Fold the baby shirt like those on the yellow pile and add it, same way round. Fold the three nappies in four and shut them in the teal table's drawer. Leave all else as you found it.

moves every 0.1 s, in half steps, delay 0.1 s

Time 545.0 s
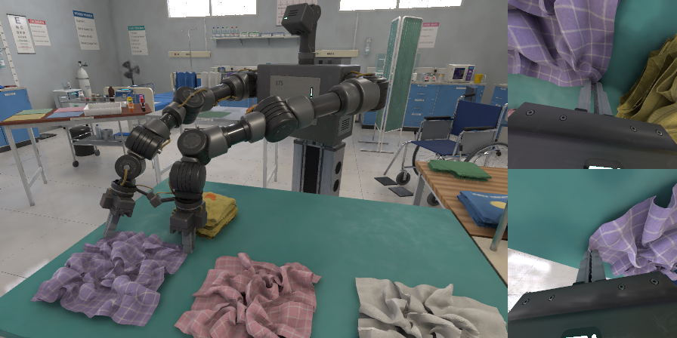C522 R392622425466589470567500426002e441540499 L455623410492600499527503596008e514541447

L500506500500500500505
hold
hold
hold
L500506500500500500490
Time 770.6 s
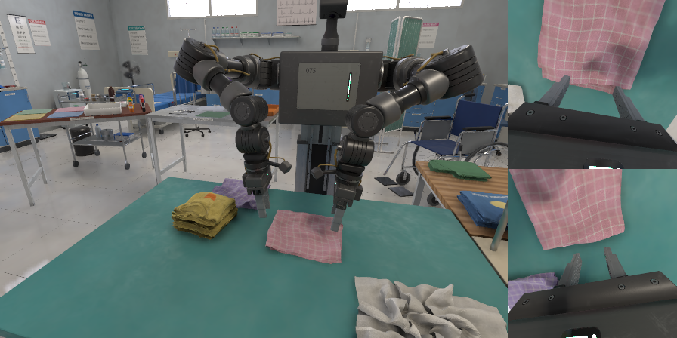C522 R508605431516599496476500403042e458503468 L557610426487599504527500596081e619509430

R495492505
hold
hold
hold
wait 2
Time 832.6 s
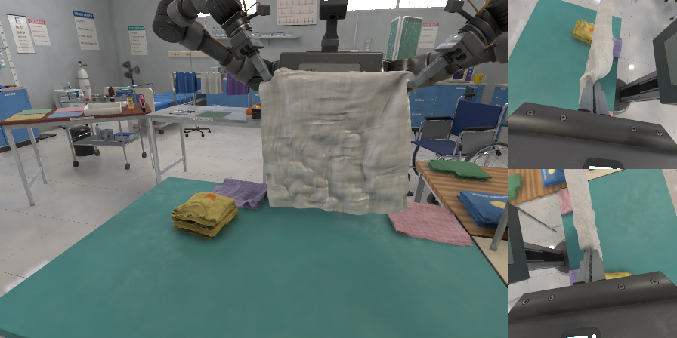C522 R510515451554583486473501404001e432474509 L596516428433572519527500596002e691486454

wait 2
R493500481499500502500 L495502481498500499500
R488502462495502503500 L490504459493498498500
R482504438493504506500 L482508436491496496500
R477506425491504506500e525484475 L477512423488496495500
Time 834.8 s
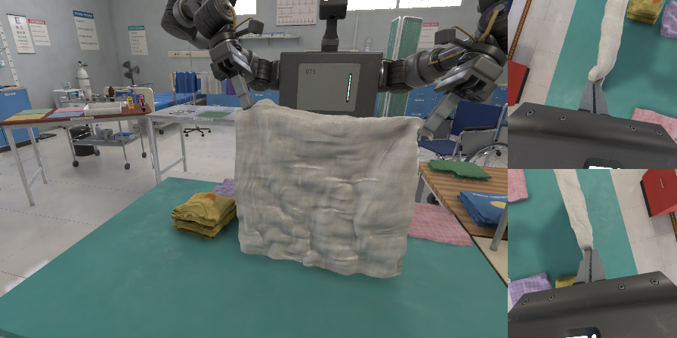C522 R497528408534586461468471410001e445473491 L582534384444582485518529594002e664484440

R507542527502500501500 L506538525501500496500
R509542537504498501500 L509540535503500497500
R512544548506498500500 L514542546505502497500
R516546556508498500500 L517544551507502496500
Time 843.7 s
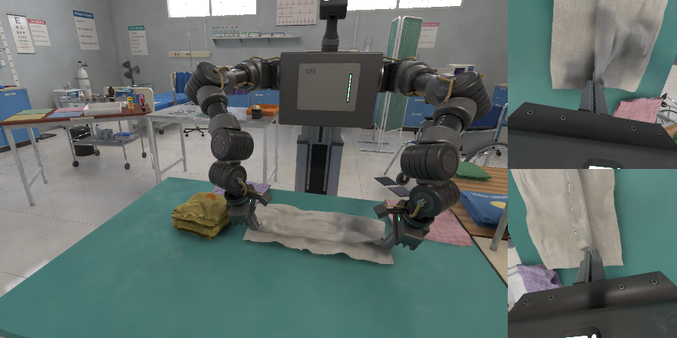C522 R501619430533589530479538410001e465519463 L590619410488589543529462588002e627524429

R496508484504500499500e526524487 L497508486
R499506488e519522493 L497506488
R498502492502500500500e515514494 L498504490
hold
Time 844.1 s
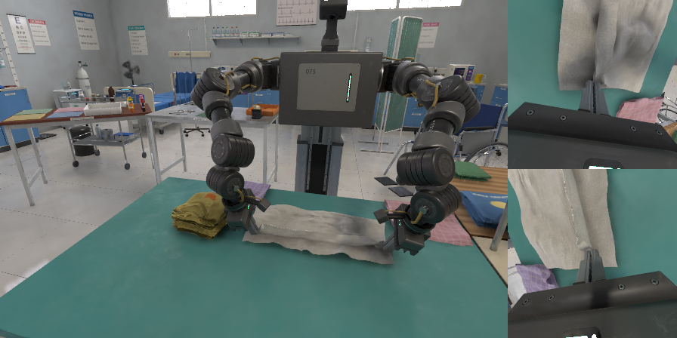C522 R500620427533589532480540411001e470523461 L589620408488589545529460587002e621527429

L500504498500500500500
hold
hold
hold
R500500500500500500510 L500502500500500500510
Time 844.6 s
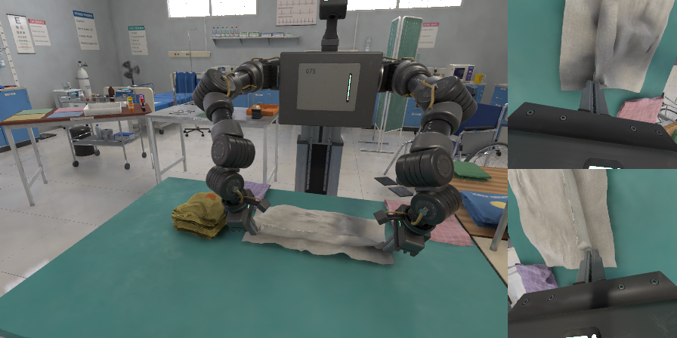C522 R500620427533589532480540411001e471524460 L589620407488588545529460587002e619527430

hold
R500498498
R499496496500500500503 L500500498500500500507
R499496494 L498498492498500500500
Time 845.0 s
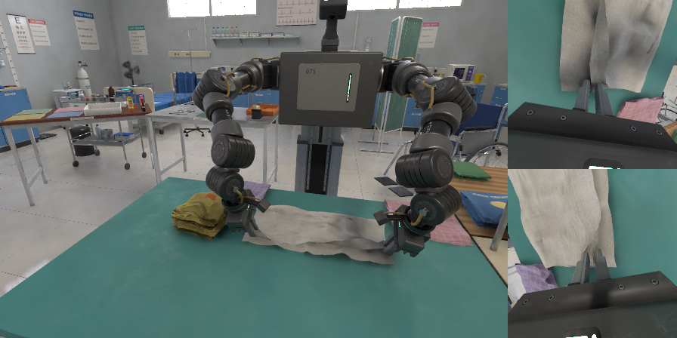C522 R500620427533589532480540411014e471524460 L589621407488588545529460587015e619527430

R498500492497500503500 L497498488496500499500
R497502486495500503500 L493500481492500500500
R495502481491500504504 L491500473490500501504
R494500475489502505500 L490500468486500501500
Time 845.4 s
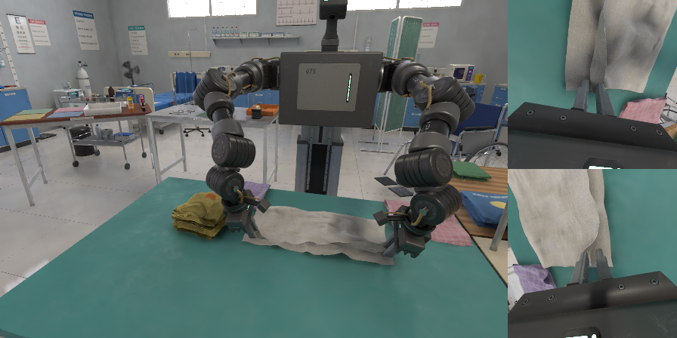C522 R500620425532590531480538410018e472524460 L588621405488590542529462588019e618527430

R493500473485502508500 L491502465486498501500
R494500475485502508500 L490502468484498502500
R496502476485500508500 L490502469484498502500
R497502480485502506500 L492500475482498502500
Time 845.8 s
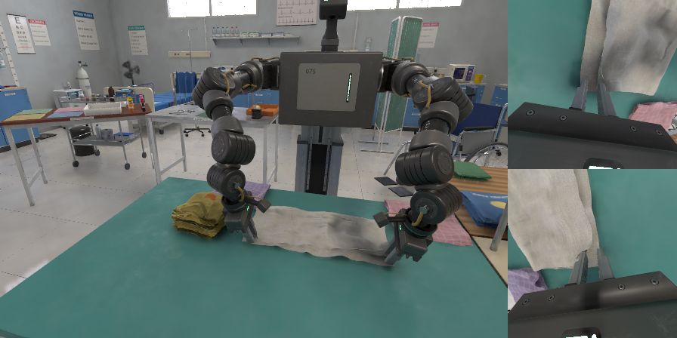C522 R498620420528593522477529407018e471523460 L586621399487593534529471591019e617527430

R499500486485502506500 L494498483484498502500
R500490494485502506500 L496490493484498502500
R506478499483502506500 L494478500484498504500
R508462500483502504500 L493464504483498504500
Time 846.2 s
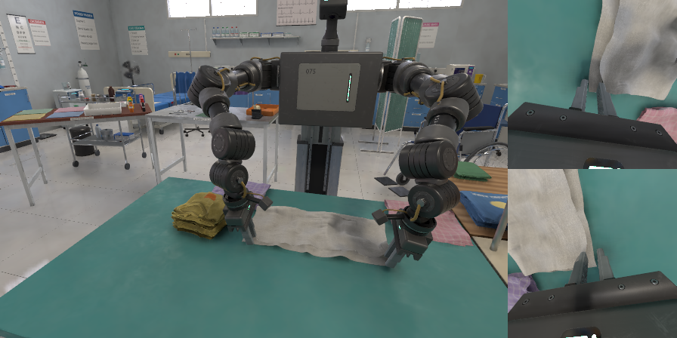C522 R498620418525596513475519405018e467521462 L585620396485596524528481594019e622525429

R510454499483502504500 L493454506483498504500
R508456498486500503500 L493454504486500503500
R506464499490500502500 L493462504491500504500
R504478499 L495478503495500503500
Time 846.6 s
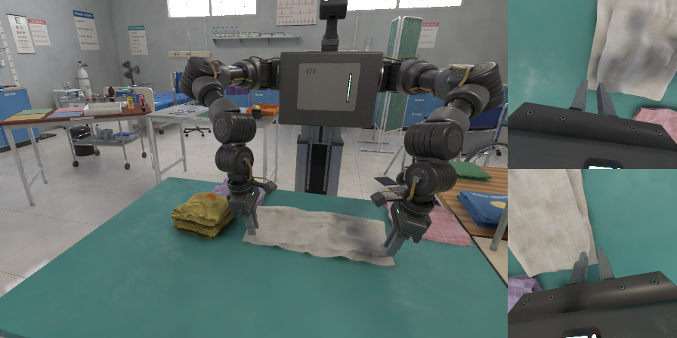C522 R500612418522598503474508404018e460515465 L583612396483598514528491596019e634519428

hold
hold
hold
hold
hold
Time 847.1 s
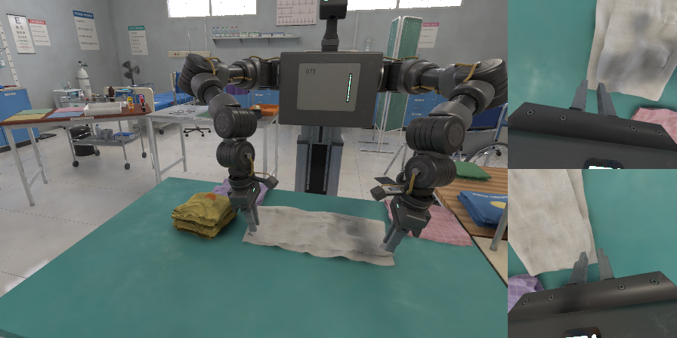C522 R500610417522598502474507404018e459513466 L583610397482598512528493596019e637517428

hold
R499500502
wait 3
R508498500498500500503 L500496515498500499503
R516494498499500502506 L498492533496500499505
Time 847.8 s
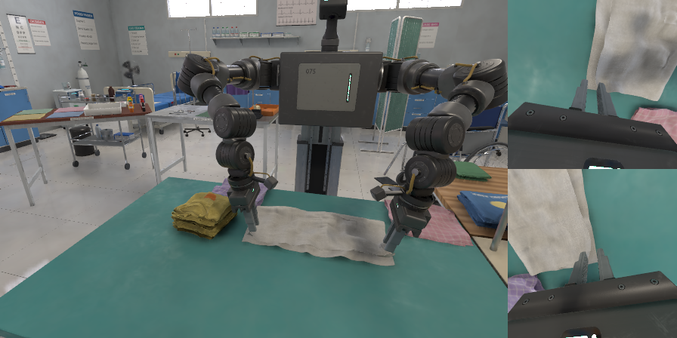C522 R500610418522598502474507404018e459513466 L583610397482598512528493596019e637517428

R526490498 L495488555
R532488498497500503508 L492486566494500500503
R539488498497500503500 L488488575494498500500e533486502
R543490497497500505500 L484488582494498500500
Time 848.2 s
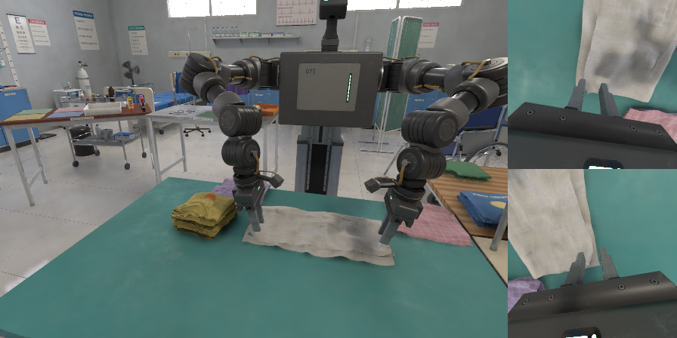C522 R504609417520598501474506404027e461513465 L582609405482598509527496596027e642515429

R544490495 L482490583496500499500
R548494494499500504505 L480494577496500499503
R550498494 L475498574497500497500
R554502493499500502500e547500482 L471500571497500497500
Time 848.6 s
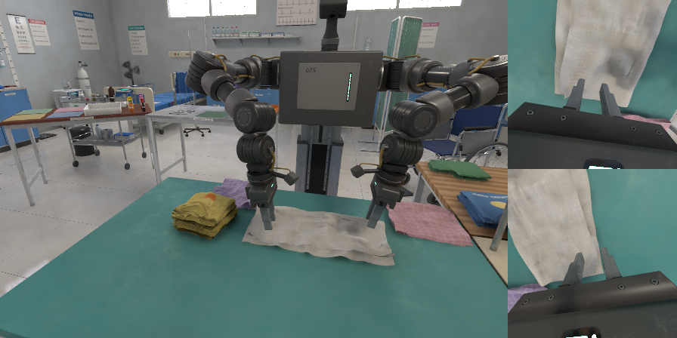C522 R512607416518598499474504404032e467511462 L579607420483598505527500596030e646514429

R558504492499502502500e551502481 L462502571e460502498
R565504490499500502504e557502480 L455504575500500498500e451500496
R569504489e561508480 L451506576500500498500
R570510491500500502500e563508480 L451510574499500496503
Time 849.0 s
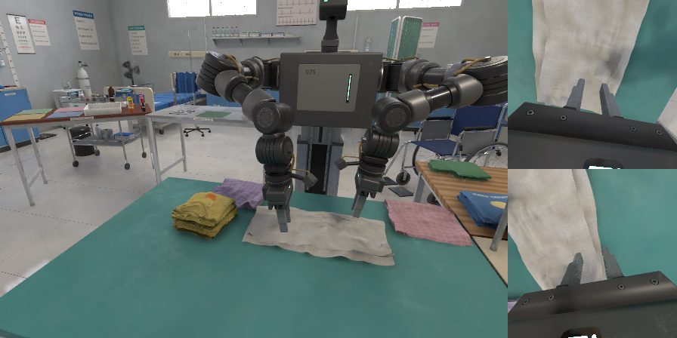C522 R523607415516599498473503404036e476512459 L572607433484599503527501596030e639514428

R565512490e560516483 L451510568
R560510491499500502504e559512487 L453510559499500496500
R551512491499500502500 L459512550
R542510494499500502500 L466510537497500497500
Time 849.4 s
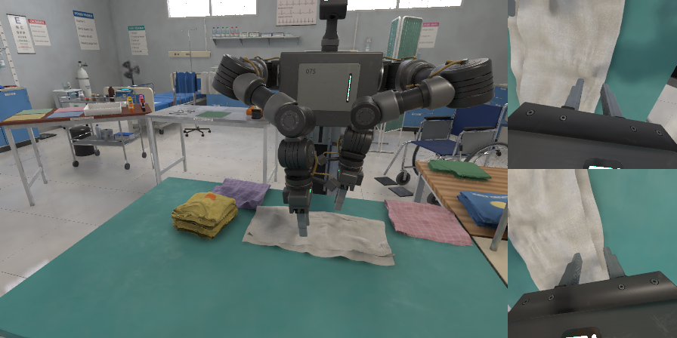C522 R535610413515599499473503404040e487514455 L563609446486599503526501596033e626516429

R528514497499500502500 L478514526497500497500
R520518499499500504500 L482516519497500495500
R514520499 L485520514499500494500
R512520499501500504500 L486520512497500495500
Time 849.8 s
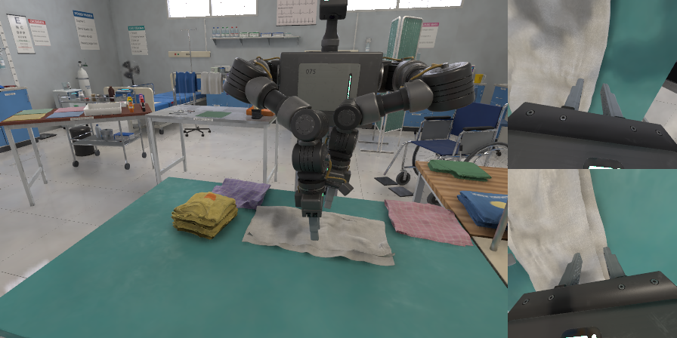C522 R542612412513599498473501404040e494516454 L558612452489599501527502596033e617518430

R510518498501500504500 L490520509
R508514498 L493516506497500497500
R504508501
hold
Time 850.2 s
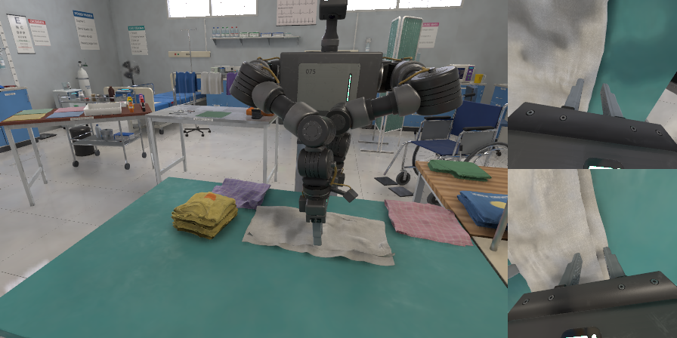C522 R544616412511599499473501404040e499519454 L556615454492600499526503596033e612520431

hold
R500500500
L500500500
R500504500500500502500 L500504500
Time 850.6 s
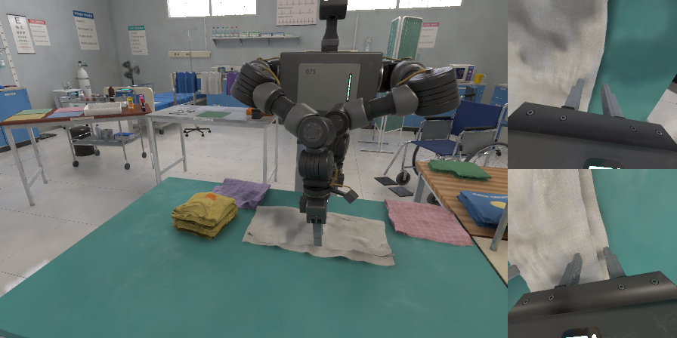C522 R544616412510599498473501404040e499519454 L556616454492600499527503596033e611521431

R500508500 L500510500500500498500
R500516500501500504503 L500518498499500496500
R500522500501500506500 L499522496
R502522500502500508500 L499524496497500497500
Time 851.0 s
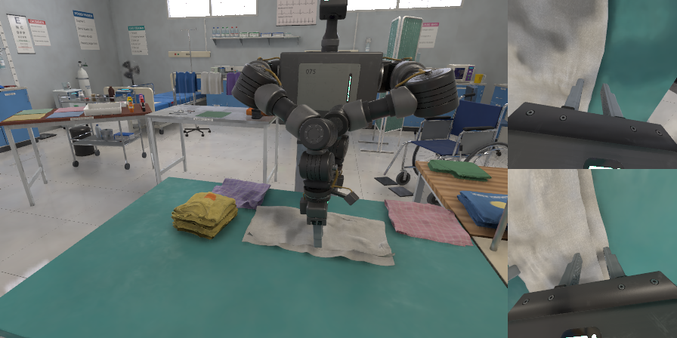C522 R544617412509600499473501404040e500520454 L556617454493600499526503596033e610522431

R502520500 L500520498497500497500
R502512500501500504500 L500514500
hold
hold
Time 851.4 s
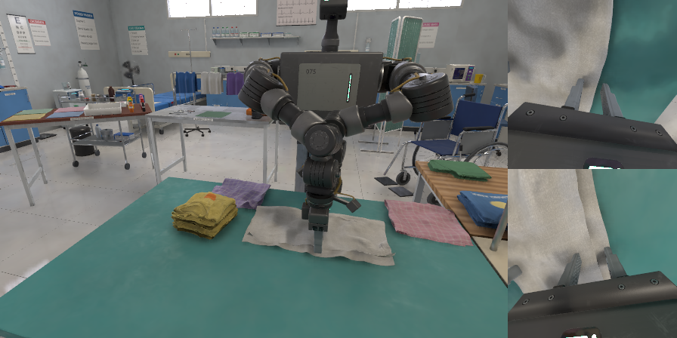C522 R544621412506600500473502404043e504523454 L556621453496600497527504596033e608524432

R500500500 L500500500
R500500500
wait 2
R500502500
R500504500 L500502500
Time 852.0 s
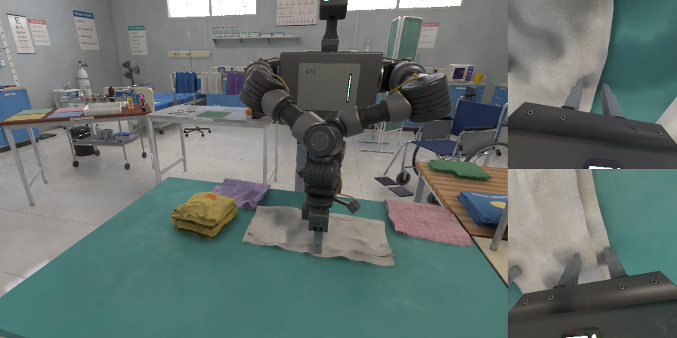C522 R544621412505600500473501404043e505523454 L556621453496600497527504596033e608525432

R500506500 L500504500
R500506500 L500506500
R500506500 L500506500
R500506502 L500506500
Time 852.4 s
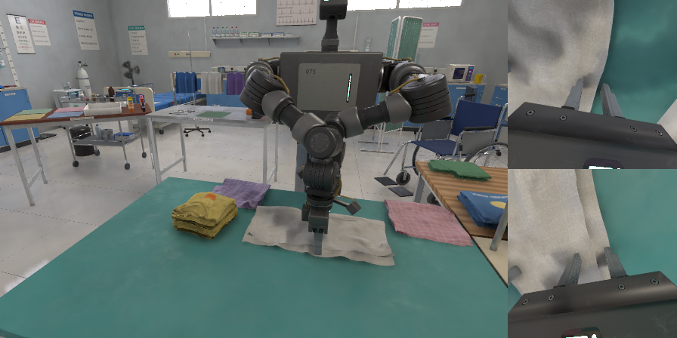C522 R544623412505600500473501404043e505524454 L556622453496600497527504596033e608525432

L500506500
R500504500 L500506500
R500504500500500500497 L500506500
R500506500 L500506500
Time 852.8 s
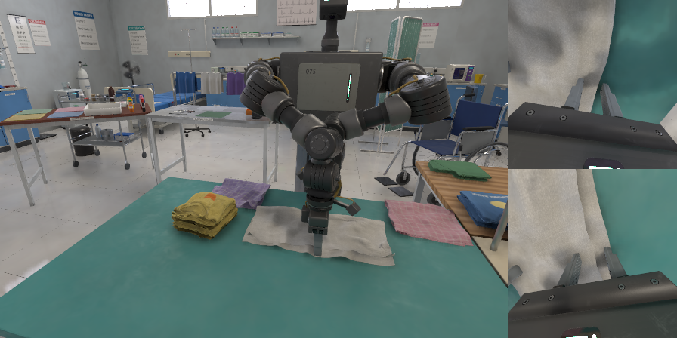C522 R544623412505600500473501404043e505524454 L556623453496600497527504596033e608526432

L500506500
R500506500502500500509
R500506502502500500497
R501506504
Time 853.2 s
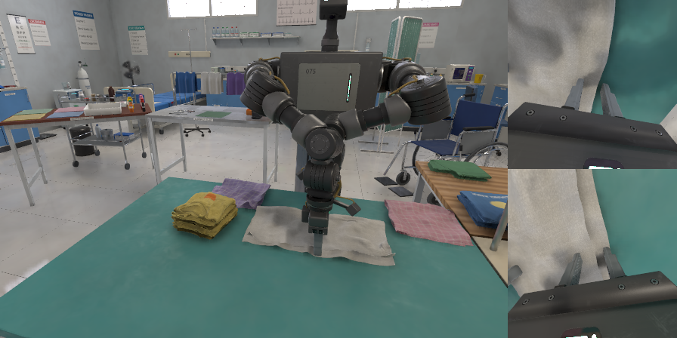C522 R544623412505600500473501404041e506525454 L556623453496600497527504596033e608526432

R501506504502500500490
R501506506502500500490
R501506506502500500497 L500504500500500500497
R501506506 L500504498
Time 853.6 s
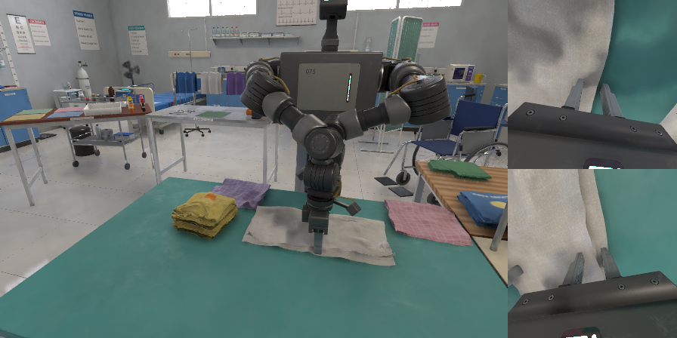C522 R544623412505600500473501404030e506525454 L556623453496600497527504596033e607526432

R501506506502500500495 L499504496500500500493
R501506506
R501506506502500500496 L499504496500500500495
R501506506 L499506496
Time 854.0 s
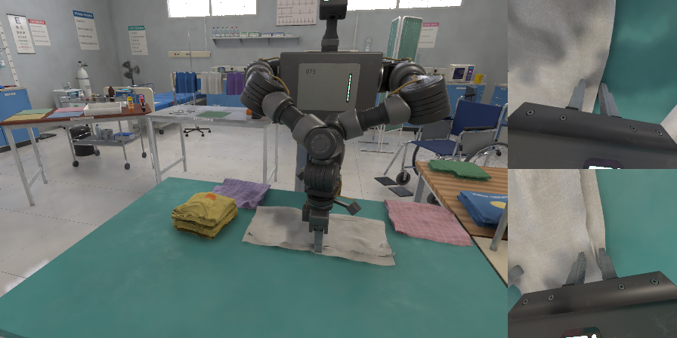C522 R544623413505600500473501404021e505524454 L556623453496600497527504596021e607526432

R501506506500500500495 L499506496500500500495
R501506506 L499504496
R501506506500500498496 L499506496502500500496
R501506506
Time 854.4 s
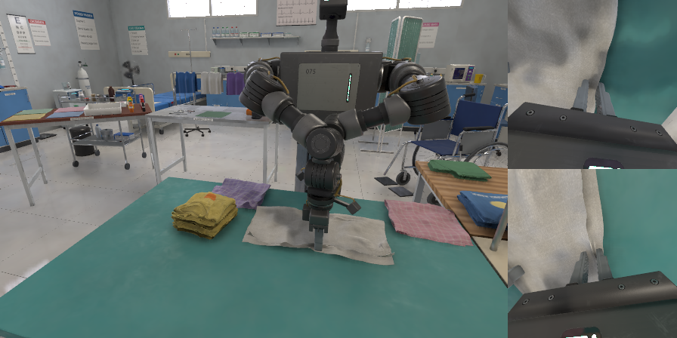C522 R545623414505600500473501404012e505524454 L555623452496600497527504596012e607526432

R501506506502500500497 L499506496502500500497
R501506506 L499504496
R501506504502500500497 L499506494500500502497
R501506504
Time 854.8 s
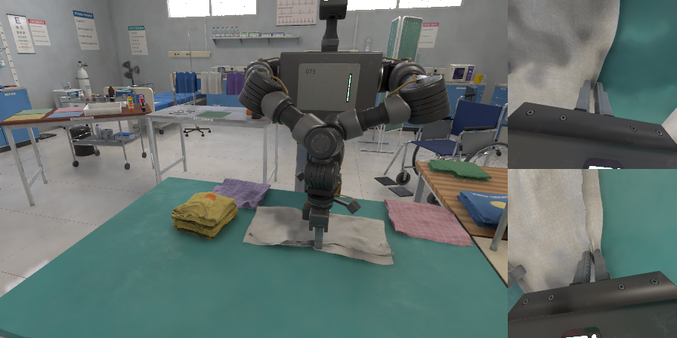C522 R545623415505600500473502404003e504524454 L555623451496600497527504596006e607526432

R501506506 L499504494500500500495
R501506506
L499506494
hold
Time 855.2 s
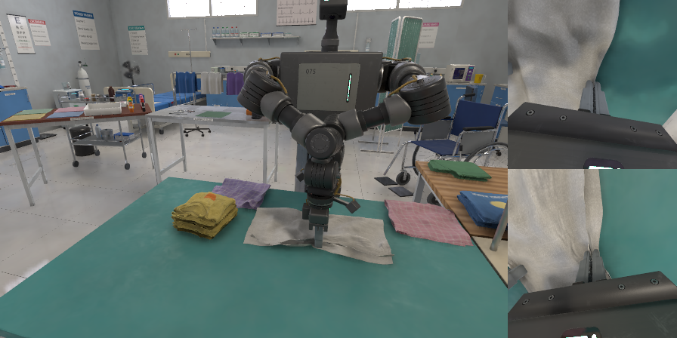C522 R545623415505600500473502404003e503524454 L555623451496600497527504596002e607526432

hold
hold
L501504498
hold
hold
R500500498500500500500
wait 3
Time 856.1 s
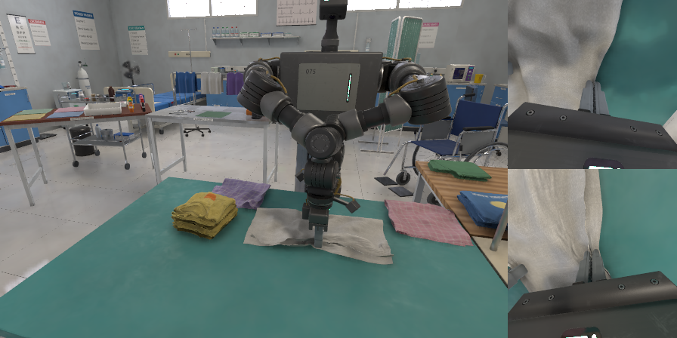C522 R545623415505600500473501404003e503524454 L555623450496600497527504596002e607526432

hold
R500502500500500500506
hold
hold
hold
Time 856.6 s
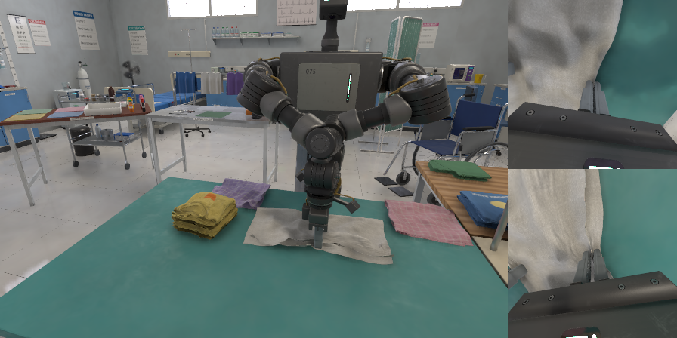C522 R545623415505600500473501404007e503524454 L555623450496600497527504596002e607526432

R500502500500500500495
hold
hold
hold
hold
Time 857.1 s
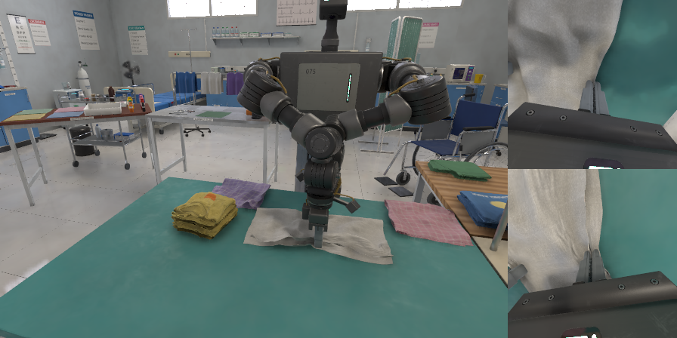C522 R545623415505600500473501404002e503524454 L555623450496600497527504596002e607526432

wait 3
R502498501501500498500 L502498500500500502500
R503492503503498497500 L502492500499500502500
R502482501505498495500 L501480498499500504500
R500470500507500494500 L500470498497500505500
R500462500505500495500 L500462498497500505500
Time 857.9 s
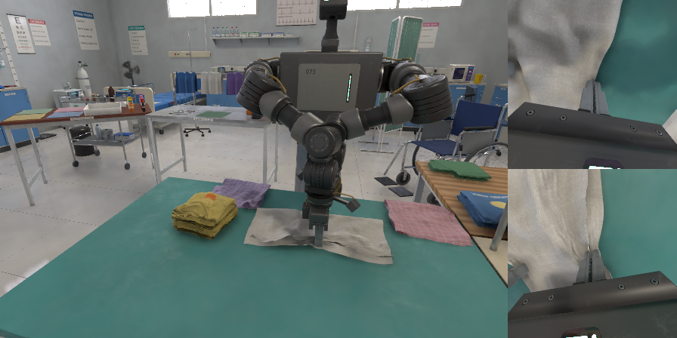C522 R545622415507600502473504404002e503523454 L555622450494600497527504596002e609525432

R500458500503500495500 L500460500497500505500
R500454500501500496500 L500454500497500505500
R500448498501500496500 L500448500498500507500
R500436498500500494500 L498436499498500507500
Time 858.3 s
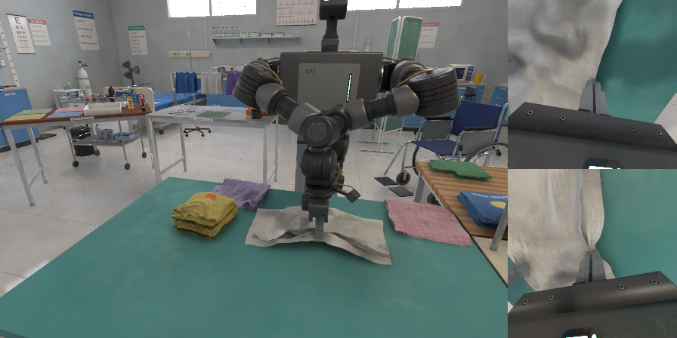C522 R545615415510599504473507404002e500519454 L555615450491599495527507596002e611520431

R498426499499502494500 L500428498498502507500
R497418497499502494500 L499418496498502507500e524438498
R497414497499502494500 L498414499500502508500e525432502
R500410498500502494500 L497410497500502508500
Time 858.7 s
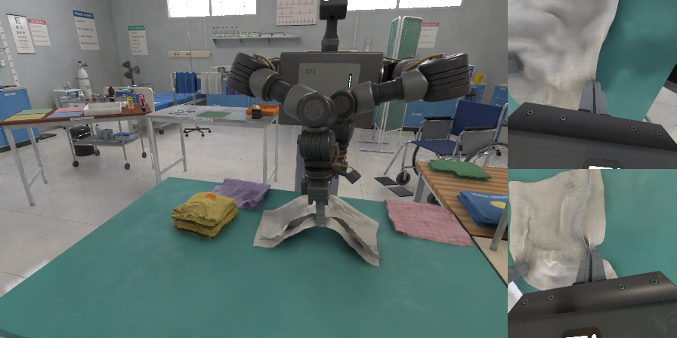C522 R545601415514599503473507404002e495511454 L555602450486599493527510596002e615511430

R498410499500502494500e476442512 L498410499498502509500
R500412498500502494500e481442513 L499412496498502507500
R497416497499502494500e481444515 L498416499498502507500
R497424497499502494500 L498424499500502506500
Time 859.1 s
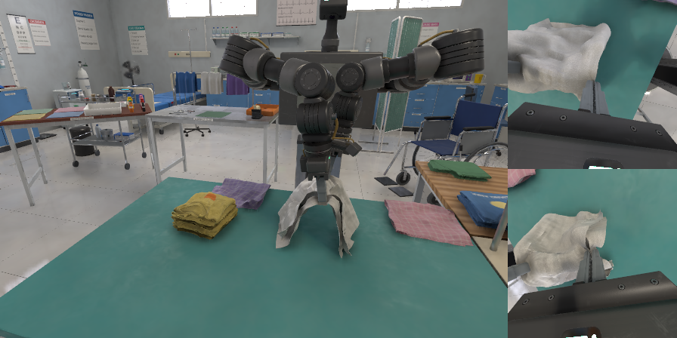C522 R545585414518598503472508404002e491500456 L554585449481598493527513595002e620498431

R498434499499502496500 L498434499500502506500
R500448498499502496500 L499448496499502504500
R500460498 L500460498
R500478500 L500478500
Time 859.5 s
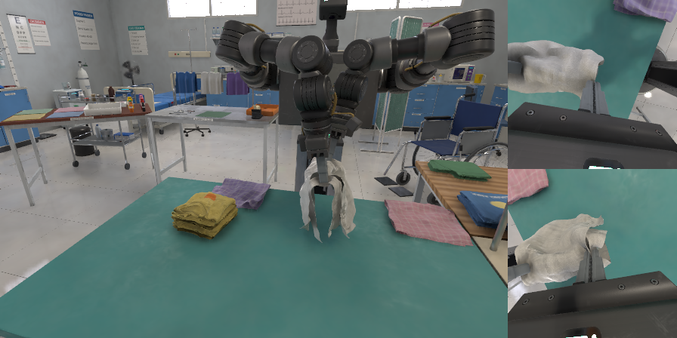C522 R544572414521598501471507405002e489492459 L554572449477597492528514595002e625490433

R498490500 L500490500500500502500
hold
hold
hold
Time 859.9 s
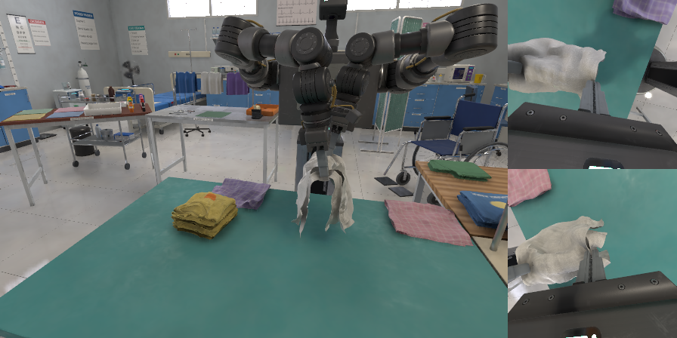C522 R544569414521598501471507405002e488491459 L554569448476597492528514595002e626488433

hold
hold
hold
hold
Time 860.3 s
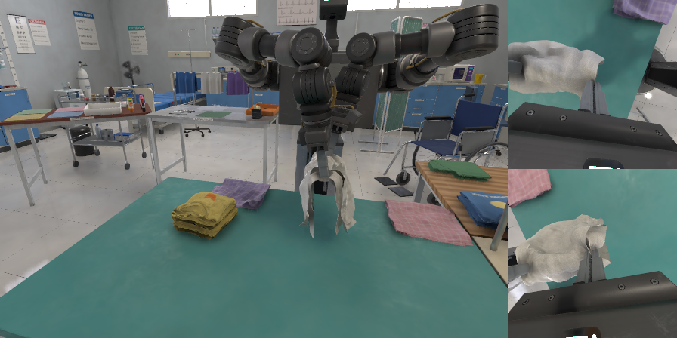C522 R544569414521598501471507405002e488491459 L554569448476597492528514595002e626488433

hold
hold
hold
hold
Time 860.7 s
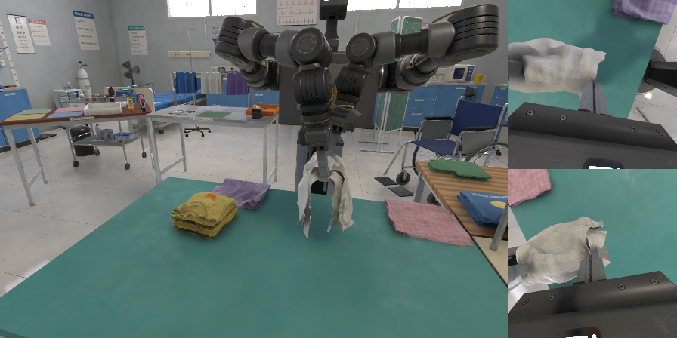C522 R544569414521598501471507405002e488491459 L554569448476597492528514595002e626488433

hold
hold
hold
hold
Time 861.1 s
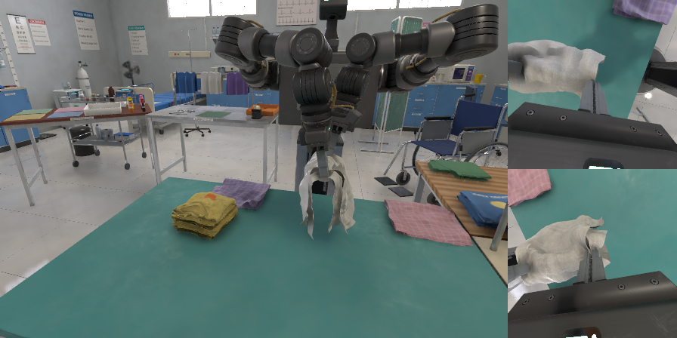C522 R544569414521598501471507405002e488491459 L554569448476597492528514595002e626488433

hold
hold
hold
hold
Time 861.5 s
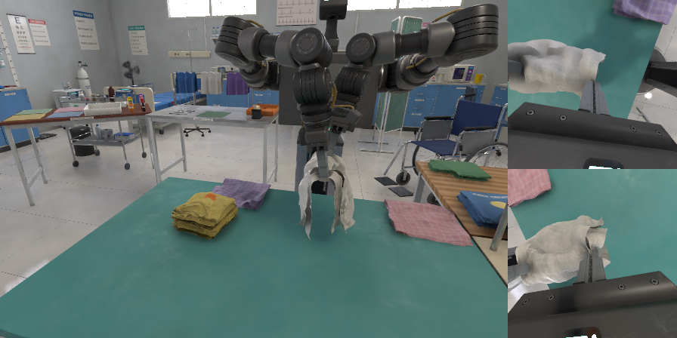C522 R544569414521598501471507405002e488491459 L554569448476597492528514595002e626488433

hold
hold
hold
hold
